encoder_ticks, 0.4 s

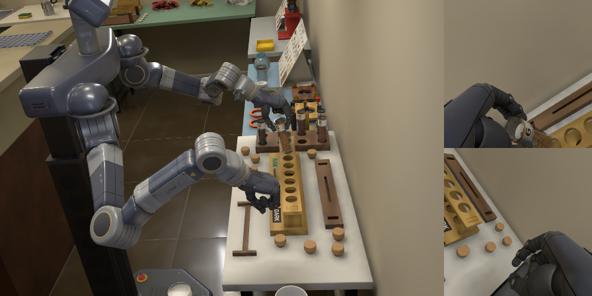R joints 68 64 -51 88 71 -88 -19, 512 -381 217, 0 0 -100, 91 40 0, 0, tips 17 47 121, 21 73 125, 5 33 83, -10 40 66, -21 39 59. L joints 19 63 -62 98 19 -93 54, 572 56 215, 20 1 -98, -98 -2 -20, 25, tips 15 -25 124, 24 -65 126, 7 -66 125, -10 -43 57, -22 -42 52. Torso joints 592. Base. Camera 552 -1297 929, -11 86 -50, 99 7 -11
2819,2780,1466,3052,2852,1042,1835,0,17,47,121,21,73,125,5,33,83,-10,40,66,-21,39,59,2264,2759,1341,3163,2267,994,2659,25,15,-25,124,24,-65,126,7,-66,125,-10,-43,57,-22,-42,52,592,0,0,2048

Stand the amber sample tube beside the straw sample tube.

2818,2780,1466,3051,2852,1042,1834,0,15,48,121,21,73,125,5,33,82,-10,41,66,-21,39,59,2273,2734,1325,3165,2246,1014,2664,10,16,-34,122,24,-60,124,6,-60,124,-10,-43,56,-22,-42,51,592,0,0,2048
